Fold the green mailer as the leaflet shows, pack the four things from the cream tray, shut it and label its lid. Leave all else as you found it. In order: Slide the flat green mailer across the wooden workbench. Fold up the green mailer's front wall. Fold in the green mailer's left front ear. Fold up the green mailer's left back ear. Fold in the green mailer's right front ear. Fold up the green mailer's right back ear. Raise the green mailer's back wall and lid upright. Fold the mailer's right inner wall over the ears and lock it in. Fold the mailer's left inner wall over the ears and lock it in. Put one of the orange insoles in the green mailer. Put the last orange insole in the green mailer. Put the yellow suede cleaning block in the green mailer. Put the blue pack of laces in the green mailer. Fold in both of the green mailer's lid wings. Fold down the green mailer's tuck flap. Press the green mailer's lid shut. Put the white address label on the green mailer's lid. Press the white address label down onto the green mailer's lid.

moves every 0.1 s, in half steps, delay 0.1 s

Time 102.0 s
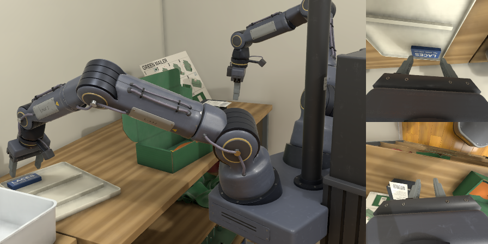C518 R545607671491599510478507403032e608521618 L370628556463586536430500429071e449549490

hold
hold
L504496501
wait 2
L502498500
hold
L497512506500502500528
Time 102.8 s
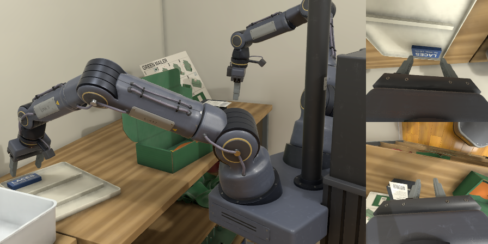C518 R545607671491599509478507403032e608521618 L370628556463586536430500428071e449548490

L489534519
L487544524502502500534
L487536518
L490528513
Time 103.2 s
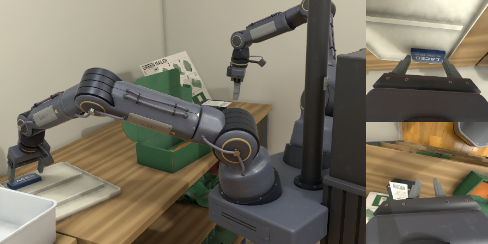C518 R545607671491599509478507403032e608521618 L368635560464586537429500430092e447554493

L490522511500500502500
L493516507
hold
hold
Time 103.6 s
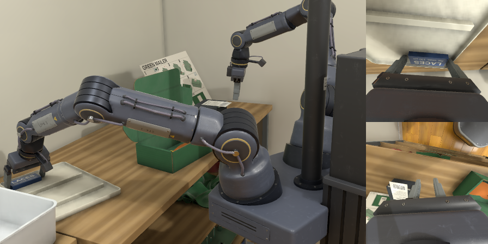C518 R545607671491599510478507403032e608521618 L366639562464586537429500430105e445559496

L502496498500500500481
L502498498
hold
hold
hold
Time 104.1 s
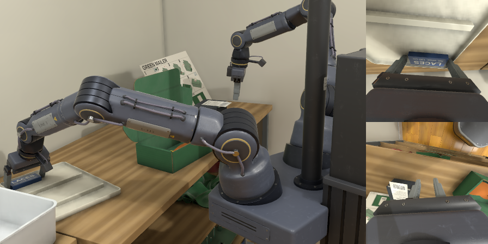C518 R545607671491599509478507403032e608521618 L366640562464586537429500430105e445559496

hold
L502494498
L502474500
L502448500500500500493
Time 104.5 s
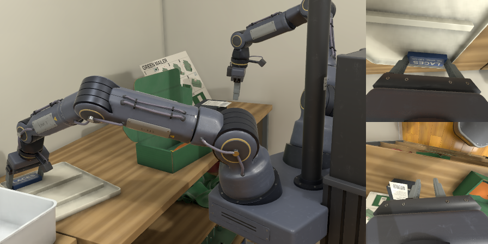C518 R545607671491599509478507403032e608521618 L366639562464586537429500430092e445559496

L502420500500500500504
L502408498
L502440498
L502480500
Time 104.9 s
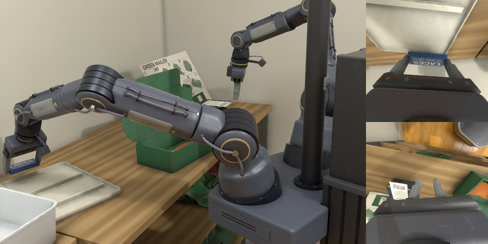C518 R545607671491599509478507403032e608521618 L366624562463586537429500429092e448551495

hold
hold
hold
hold
L545494492
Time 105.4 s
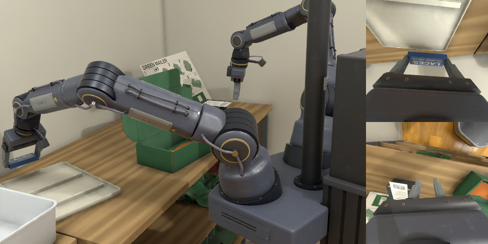C518 R545607671491599509478507403032e608521618 L366622562464586537429500430092e448551496

L589492486
L605486484
L605488488e546436474
L604490490
